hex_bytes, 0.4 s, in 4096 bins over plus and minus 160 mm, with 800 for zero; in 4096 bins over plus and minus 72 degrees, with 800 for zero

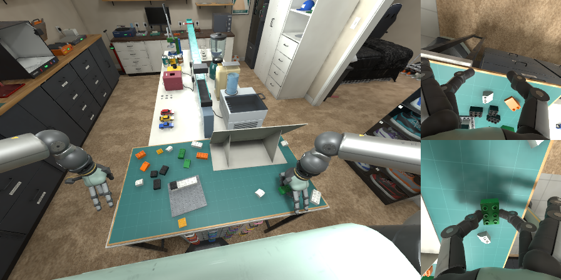R 347 637 250, 0 100 0, 31 0 -95, 25, tips 0 -22 144, 23 98 133, 0 20 146, -23 97 133. L -467 631 265, 0 100 1, -31 -1 95, 60, tips 0 40 145, 23 -102 129, 0 -38 146, -23 -102 129. Base. Camera 695, 0 76 65, 100 0 0

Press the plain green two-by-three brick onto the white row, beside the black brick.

39962C6EF802804801EC680080380A80079D83A8007F27F880079B83D80380780580080080085A800800800800800800800800800800800800800800800
